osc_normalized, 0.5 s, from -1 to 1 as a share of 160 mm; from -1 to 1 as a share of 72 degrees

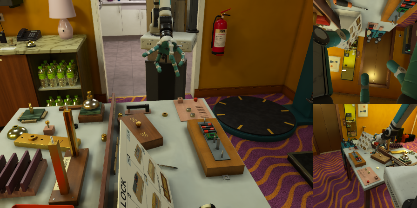R 594 167 296, 78 24 -57, 18 79 58, 89, tips 0 -52 146, 113 -37 129, 31 42 147, -31 43 147, -113 -36 129. Base. Camera 1641 394 662, -85 -23 -47, -26 97 -1

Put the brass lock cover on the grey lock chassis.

[0.003, -0.002, -0.001, 0.000, 0.000, 0.000, -0.14, 0.000, 0.000, 0.000, 0.000, 0.000, 0.000, 0.000, 0.000, 0.000, 0.000, 0.000, 0.000, 0.000, 0.000, 0.000, 0.494, -0.797, 0.127]
